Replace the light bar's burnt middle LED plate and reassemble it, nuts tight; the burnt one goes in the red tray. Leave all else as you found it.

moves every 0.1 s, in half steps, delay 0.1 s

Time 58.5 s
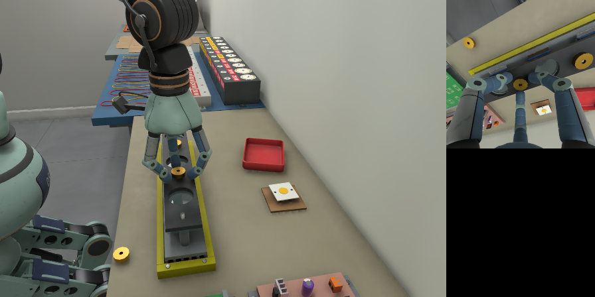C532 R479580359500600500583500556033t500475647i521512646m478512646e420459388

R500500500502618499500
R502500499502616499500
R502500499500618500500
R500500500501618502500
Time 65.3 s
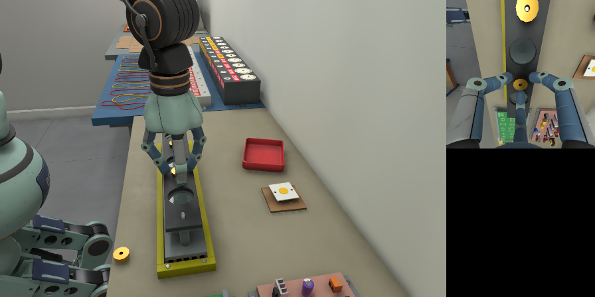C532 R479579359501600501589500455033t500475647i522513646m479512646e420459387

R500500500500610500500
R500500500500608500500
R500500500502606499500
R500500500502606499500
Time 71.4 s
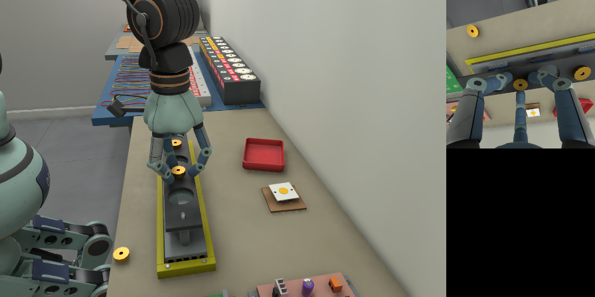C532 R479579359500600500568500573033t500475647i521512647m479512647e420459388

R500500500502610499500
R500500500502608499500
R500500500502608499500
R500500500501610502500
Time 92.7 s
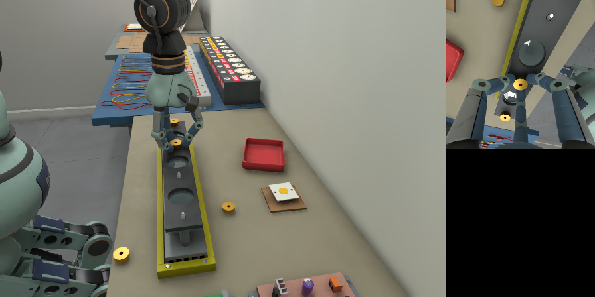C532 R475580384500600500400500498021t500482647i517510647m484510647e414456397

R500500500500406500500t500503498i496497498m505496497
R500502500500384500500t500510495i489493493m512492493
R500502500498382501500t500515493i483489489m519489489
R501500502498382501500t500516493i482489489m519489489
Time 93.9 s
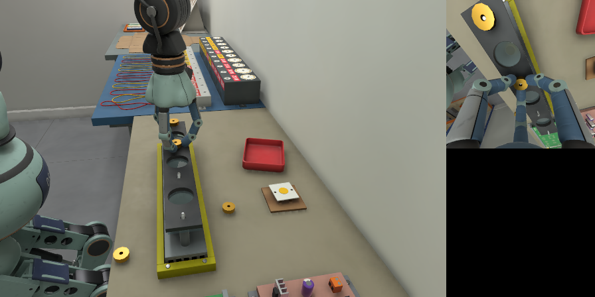C532 R475580384500600500586500448018t500483646i514510646m486509646e414456397

R500498500500382500500
R501500502498382501500
R500500500498382501500
R500500500500382500500
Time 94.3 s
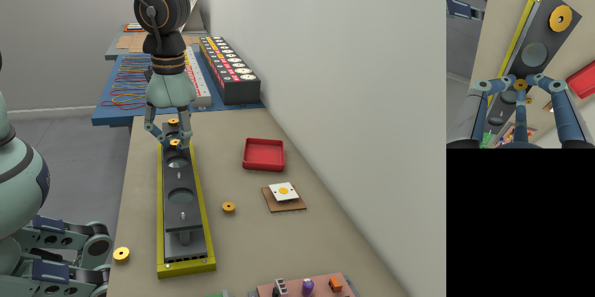C532 R475580384500600500594500534018t500483646i515510646m486509646e414456397

R500500500500382500500
R500498500500380500500i484487490
R500500500498380501500
R500500500497380499500
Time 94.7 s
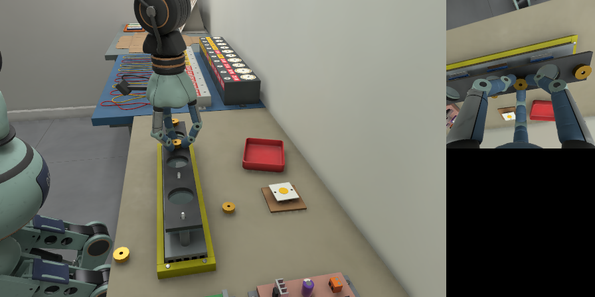C532 R475580384500600500533500594018t500483646i515509646m486509646e414456397

R498498501500380500500
R500500500500382500500
R500500500500384500500t500511495i488491493m513491492
R500498500498384501500t500504499i496497498m505497498
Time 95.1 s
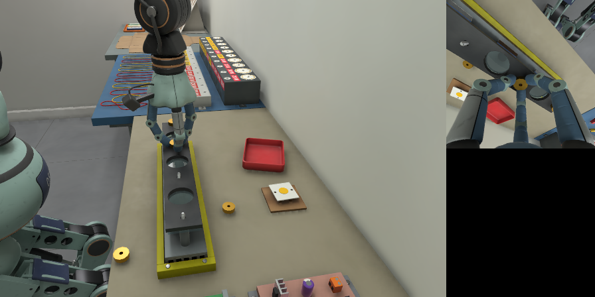C532 R475580384500600501447499585018t500483646i515509646m486509646e414456397

R500500500497390499500t500499500i501501500m499501500
R500500500499430498500t500497500i503501500m497502500
R500500500500474500500t500495500i504502500m496502500
Rt500494500i505502500m494503500
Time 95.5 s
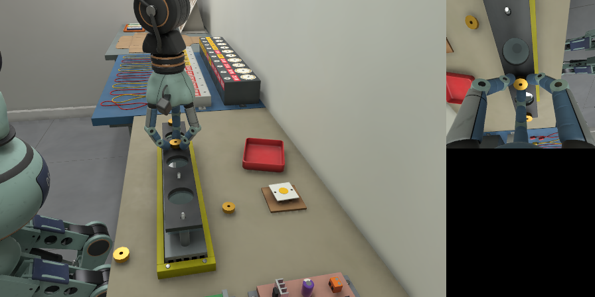C532 R475580384500600500411500546025t500479647i518511646m483511647e414456397

Rt500496500m495502500
Rm497501500
hold
R500500500500508500500
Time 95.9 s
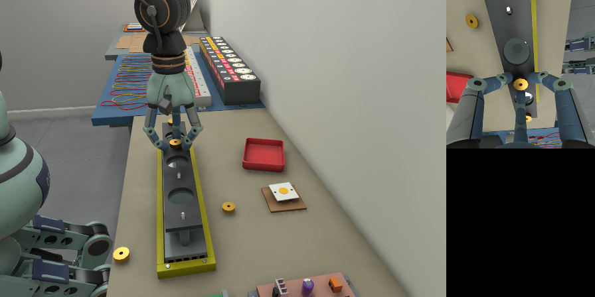C532 R475580384500600500411500546033t500476647i521513646m479513647e414456397

R500500500502550499500
R500500500502594499500
R500500500502612499500
R500500500500618500500
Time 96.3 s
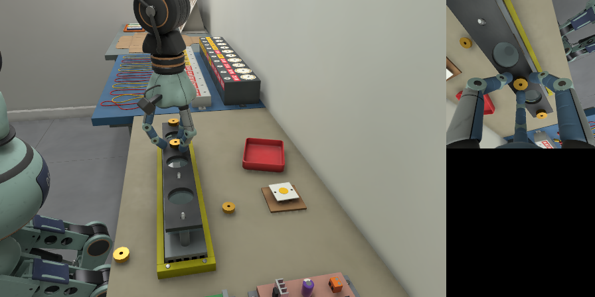C532 R475580384501600500451500587033t500476647i521513646m479513647e414456397

R500500500501618502500
R500500500503618501500
R500500500502618499500
R500500500500618500500
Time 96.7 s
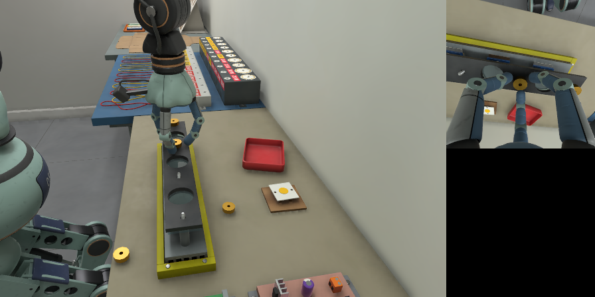C532 R475580384500600501539499592033t500476647i521513646m479513647e414456397

R500500500500616500500
R500500500502618499500
R500500500502618499500
R500500500502618499500
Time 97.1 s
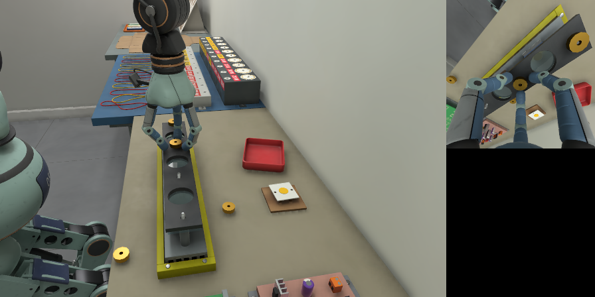C532 R475580384501600500596499529033t500476647i521513646m479513647e414456397

R500500500500618500500
R500500500501616502500
R500500500502618499500
R500500500502620499500
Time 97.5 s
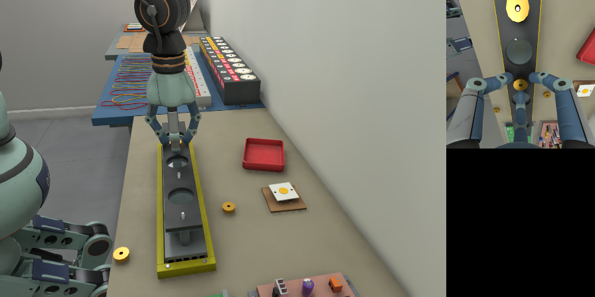C532 R475580384500600500589500454033t500476647i521513646m479513647e414456397

R500500500502620499500
R500500500500616500500
R500500500500620500500
R500500500502620499500
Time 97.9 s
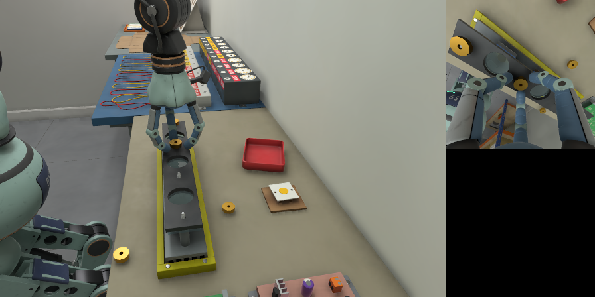C532 R475580384500600500509500400033t500476647i521513646m479513647e414456397

R500500500502620499500
R500500500500618500500
R500500500500616500500
R500500500502618499500t500505500i496498500m504497500
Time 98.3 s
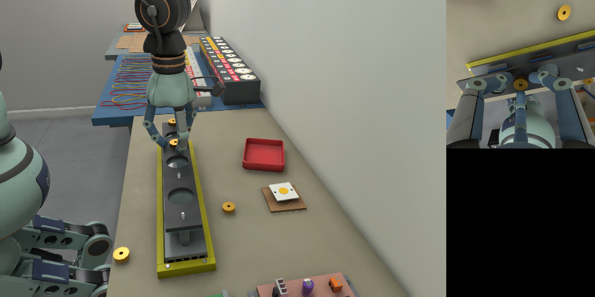C532 R475580384500600500427500432033t500476647i521513646m479513647e414456397

R500500500502618499500
R500500500500610500500t500505500i496498500m504497500
R500500500500570500500t500505500i496497500m505497500
R500500500500516500500t500505500i496497500m505497500
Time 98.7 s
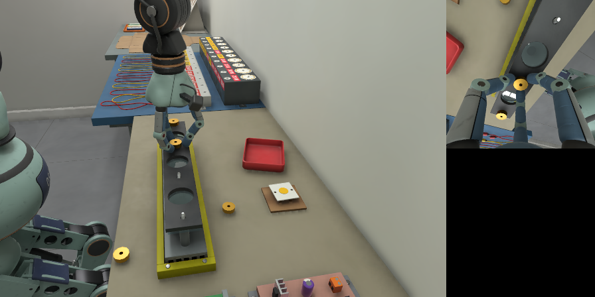C532 R475580384500600500400500498023t500481647i517510646m483510647e414456397

R500500500500454500500t500500499i496497500m505497500
R500500500498406501500t500504498i496498498m505497497
R500500500498384501500t500510496i489493494m512494493
R500500500500380500500t500515493i483490489m519490488
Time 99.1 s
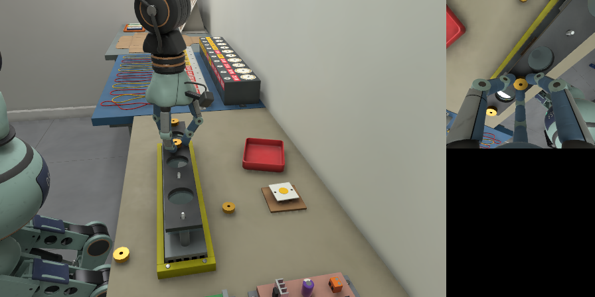C532 R475580384500600500411500454021t500482646i516510647m484508647e414456397

R500500500500382500500t500515493i482489489m520490488
R500498500500382500500
R500498500500382500500
R502498499500382500500i483488489m519491489
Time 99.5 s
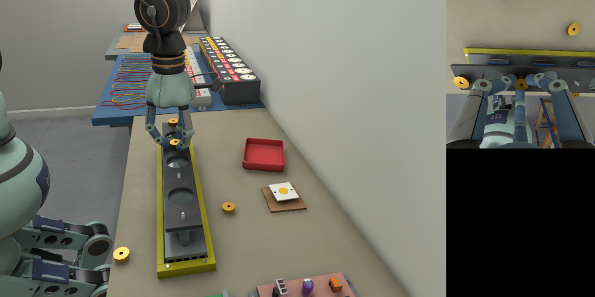C532 R475580384500600500491500400018t500484646i515510646m485508646e414456397

R502498499497380499500
R502498499497380499500
R503498501500380500500
R503498501500382500500
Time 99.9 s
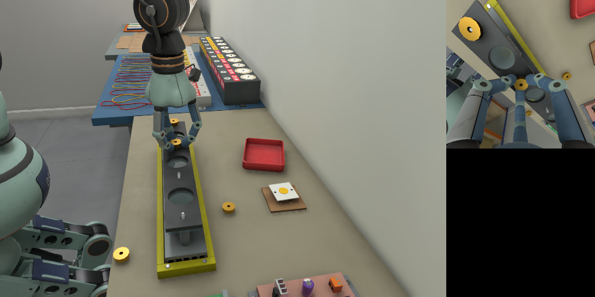C532 R475580384500600500572500430018t500484646i515509646m485507646e414456397

R501498502500380500500
R501498502498382501500m520492489
R501498502498380501500
R501498502500382500500
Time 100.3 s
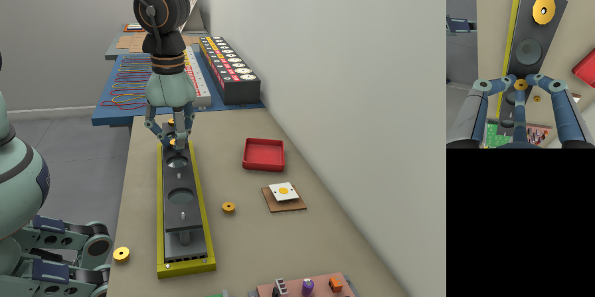C532 R475580384500600500599500512018t500483646i515509646m485507646e414456397

R501498502500380500500
R501498502499380498500
R501498502499380498500
R499498503498382501500
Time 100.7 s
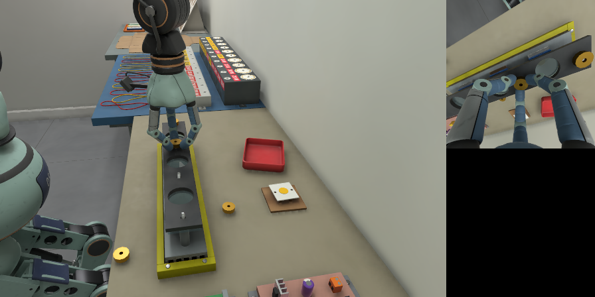C532 R475580384501600501553499585018t500483646i515509646m485508646e414456397

R499498503498382501500
R499498503498380501500
R498498501500380500500i483488489m520493489
R498498501500382500500t500511495i487491493m515495493
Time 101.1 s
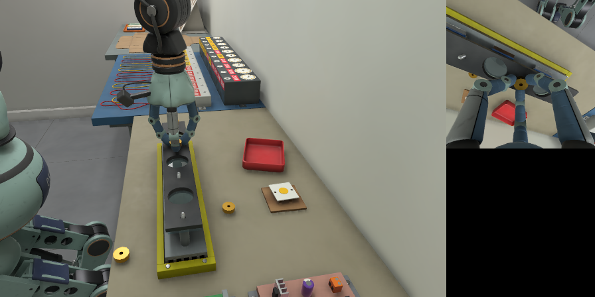C532 R475580384500600500467500594018t500483646i515509646m485508646e414456397

R498498501500382500500t500504499i495497498m505498498
R498498501498388501500t500499500i501501500m499500500
R497500499498430501500t500497500i502502500m497501500
R500500500500476500500t500495499i504502499m496502499
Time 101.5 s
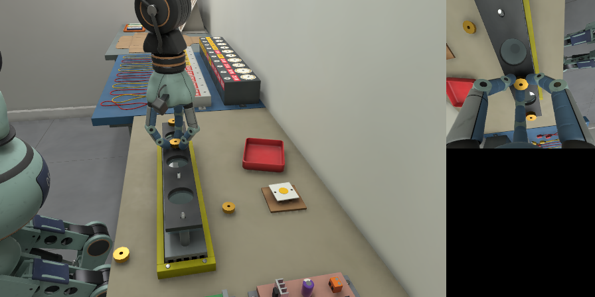C532 R475579384500600500412500548023t500481647i517510646m483508647e414456397

R500500500t500494500i506502500m495504500
Rt500495500i504502500m496504500
Rm498502500
hold
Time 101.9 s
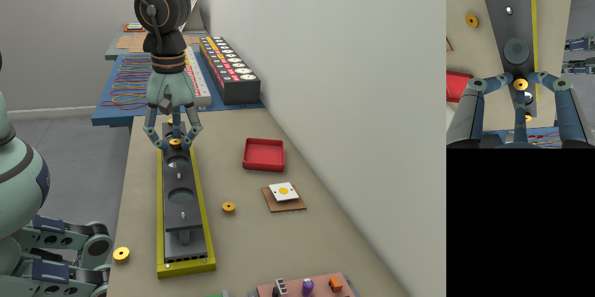C532 R475579384500600500411500546034t500475647i521512646m478512647e414456397

R500500500500502500500
R500500500500514500500
R500500500500532500500
R500500500500564500500
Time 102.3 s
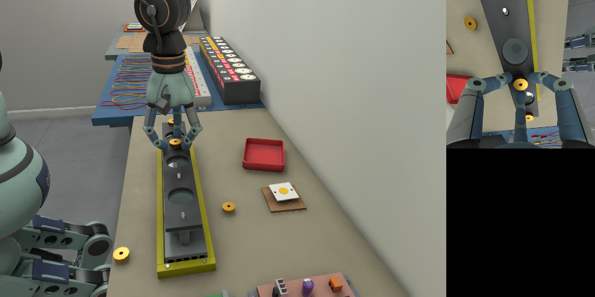C532 R475579384500600500417500556034t500475647i521513646m479512646e414456397

R500500500500592500500
R500500500500606500500
R500500500500606500500
R500500500502606499500
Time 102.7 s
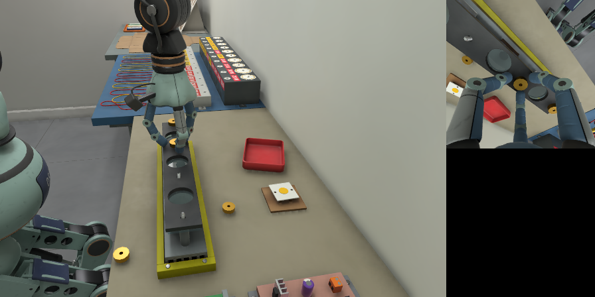C532 R475579384500600500477500597034t500475647i521513646m479512646e414456397

R500500500502608499500
R500500500500606500500
R500500500500608500500
R500500500502606499500
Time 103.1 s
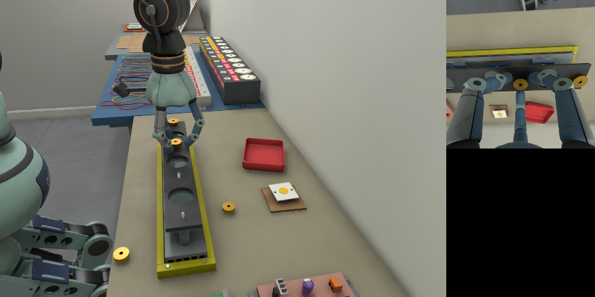C532 R475579384500600500554500584034t500475647i521513646m479512646e414456397

R500500500502608499500
R500500500501606502500
R500500500501606502500
R500500500502606499500
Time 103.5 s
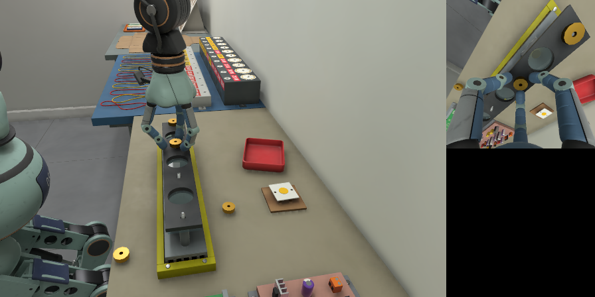C532 R475579384500600500598500517034t500475647i521513646m479512646e414456397

R500500500502606499500
R500500500500606500500
R500500500500608500500
R500500500502610499500
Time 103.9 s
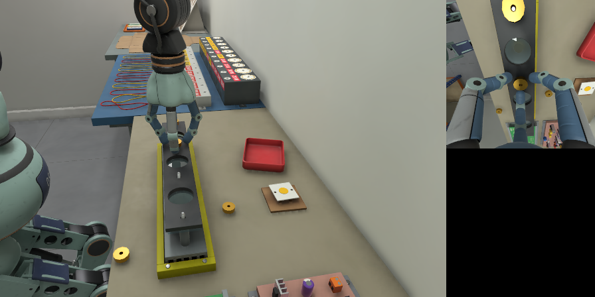C532 R475579384500600500581500441034t500475647i521513646m479512646e414456397

R500500500502606499500
R500500500500608500500
R500500500500608500500
R500500500502608499500
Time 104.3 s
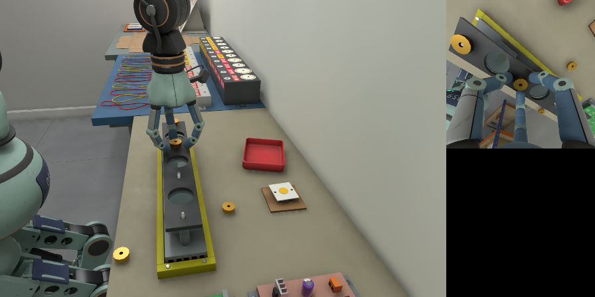C532 R475579384500600500523500403034t500475647i521513646m479512646e414456397

R500500500502606499500
R500500500500608500500
R500500500500608500500
R500500500500608500500
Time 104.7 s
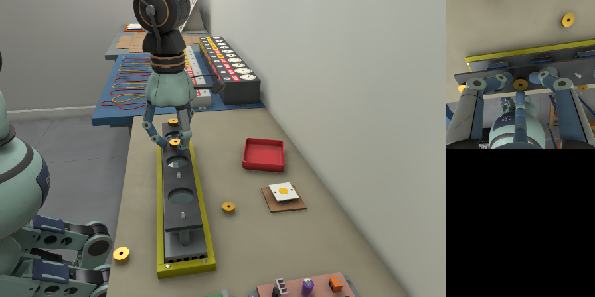C532 R475579384500600500446500416034t500475647i521513646m479512646e414456397

R500500500502608499500t500505500i497498500m504498500
R500500500502608499500
R500500500500598500500t500505500i497498500
R500500500500564500500t500505500i496498500m504498500
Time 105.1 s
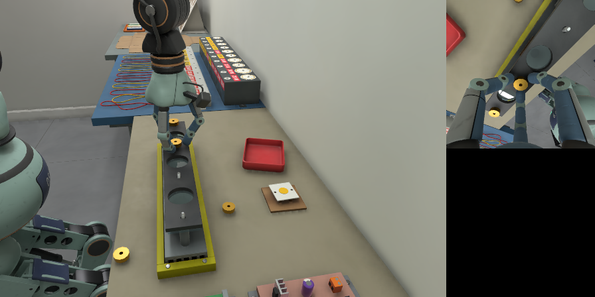C532 R475579384500600500400500490026t500480647i519511646m482510646e414456397

R500500500500514500500t500505500i496498500m504498500
R498500501500458500500t500499500i496498500m504498500
R498500501500412500500t500499499i496497500m500501500
R500500500498394501500t500505498i497498498m504498498
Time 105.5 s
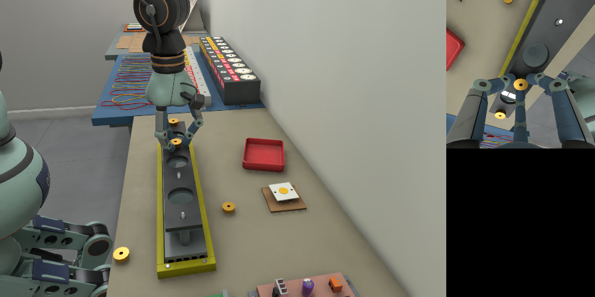C532 R475579384500600500406500467022t500480647i516510647m484508647e414455397

R500500500498390501500t500510496i492495495m509496495
R500500500500388500500t500513495i487492492m515492492
R499500498500388500500i487491493
R499500498498390501500m514493493
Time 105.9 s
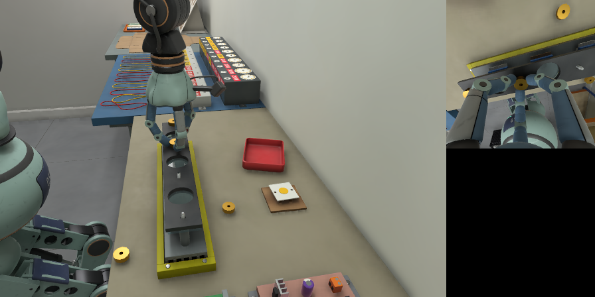C532 R474579384500600500461500408019t500483646i515510646m485507646e414456397

R500500500498390501500m514494493
R502500499500392500500
R502500499500390500500
R500500500500392500500
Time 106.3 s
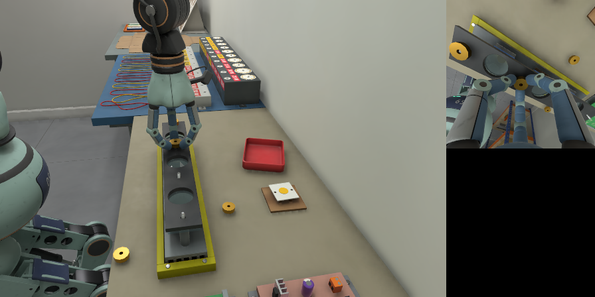C532 R474579384500600500541500409019t500483646i515510646m485508646e414456397

R500500500498390501500
R500500500498390501500
R501500502500390500500
R501500502500392500500m514495493
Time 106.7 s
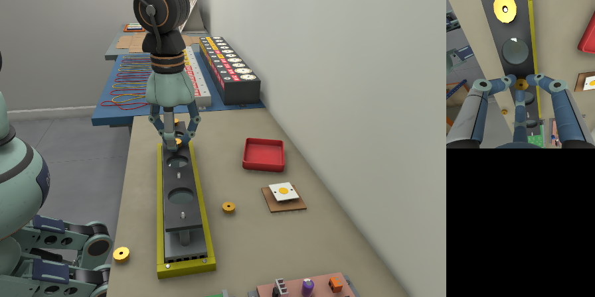C532 R474579384500600500592500460019t500483646i515510646m485508646e414456397

R500500500500390500500
R501500502498388501500
R501500502498392501500
R501500502500392500500
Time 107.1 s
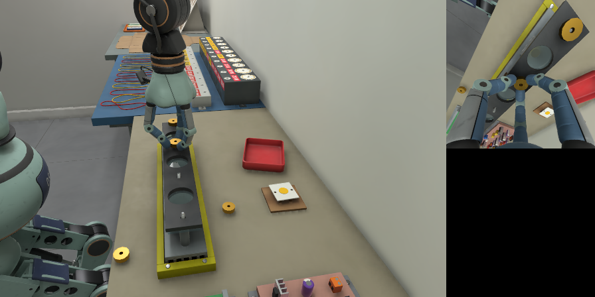C532 R475579384500600500587500549019t500483646i515510646m485508646e414456397

R499500503500390500500
R498500501500388500500
R498500501498390501500
R498500501497392499500t500511495i488491493m515496493
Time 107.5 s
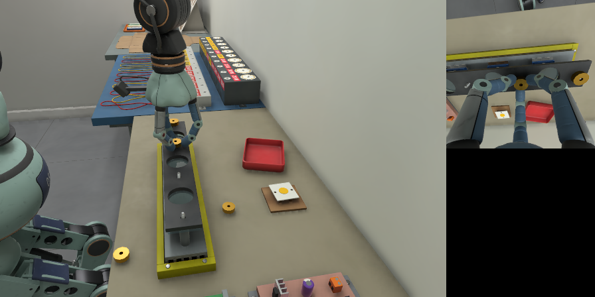C532 R475579384500600500522500598019t500483646i515510646m485508646e414456397

R498500501500392500500
R498500501500390500500
R498500501498390501500t500508496i491493495m511497495
R498500501498390501500t500503499i497498499m504499499
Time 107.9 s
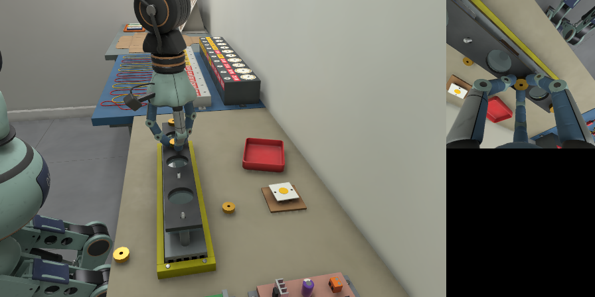C532 R475579384500600500445500583019t500483646i515510646m485509646e414456397

R498500501500394500500t500499500i501501500m499500500
R497500499500438500500t500497500i502502500m497501500
R497502499500478500500t500495500i504502500m496503500
Rt500494500i505502500m496504500
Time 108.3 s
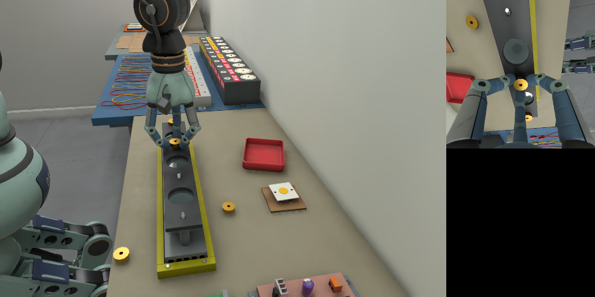C532 R475579384500600500411500546025t500480646i517512646m482509646e414456397

R500500500i504501500
hold
hold
R500500500500514500500
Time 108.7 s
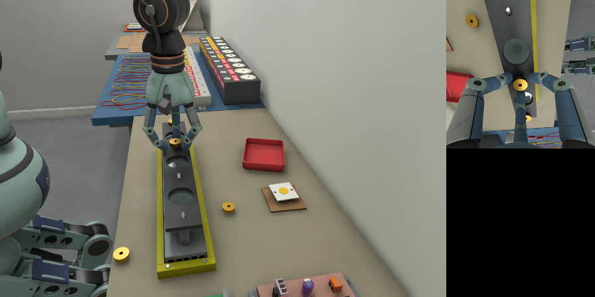C532 R475579384500600500411500546033t500475647i521513646m479512647e414456397

R501498502500534500500
R501498502500562500500
R500500500500588500500
R500500500500600500500
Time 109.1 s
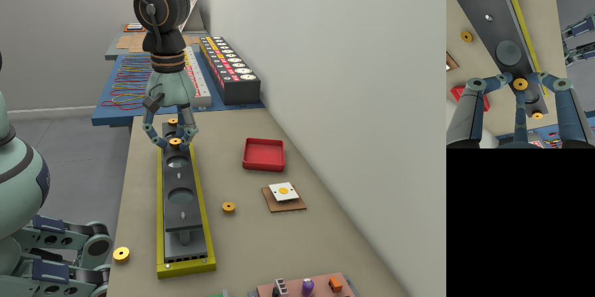C532 R475579384500600500432500573033t500475647i521513646m479512647e414455397

R500500500501604502500
R500500500502600499500
R502500499502602499500
R500500500502602499500
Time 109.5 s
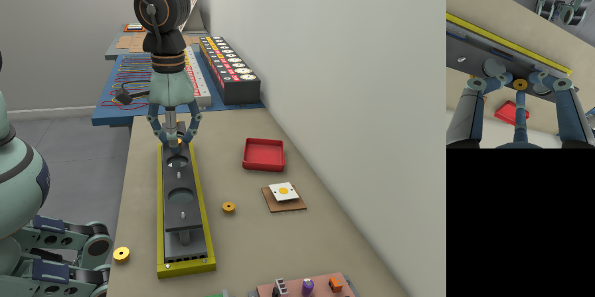C532 R475579384500600500513500599033t500475647i521513646m479512647e414456397

R500500500500600500500
R500500500501602502500
R500500500503602501500
R500500500502602499500
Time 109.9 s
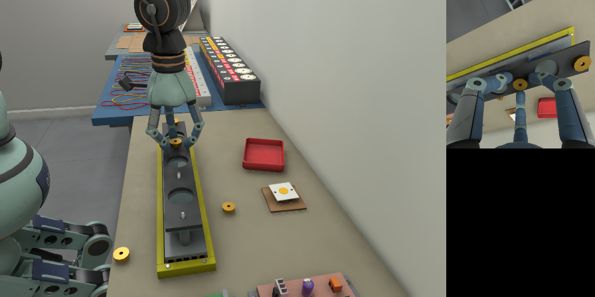C532 R475579384500600501572500569033t500475647i521513646m479512647e414456397

R500500500500600500500
R500500500500602500500
R500500500500602500500
R500500500502602499500
